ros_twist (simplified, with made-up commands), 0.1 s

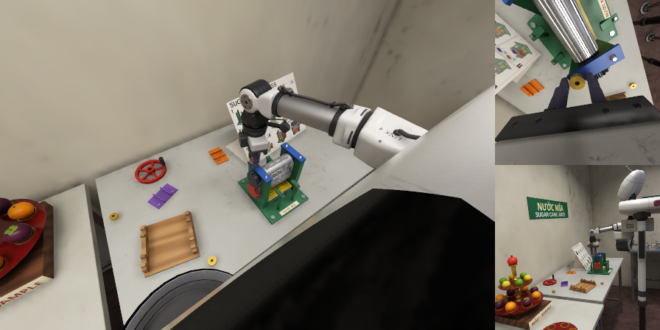R 575 -300 207, 0 0 -100, -94 34 0, 34. Base. Head -34 49. Camera 235 -44 665, 55 -37 -75, -56 -83 0

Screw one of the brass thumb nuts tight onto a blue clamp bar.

twist: {linear: {x: 0.000, y: 0.000, z: 0.000}, angular: {x: 0.01, y: 0.02, z: 2.17}}
gripper: {position: 0.034}
cmd_vel: {linear: {x: 0.000, y: 0.000}, angular: {z: 0.00}}
head: {pan: 0.00, tilt: 0.00}
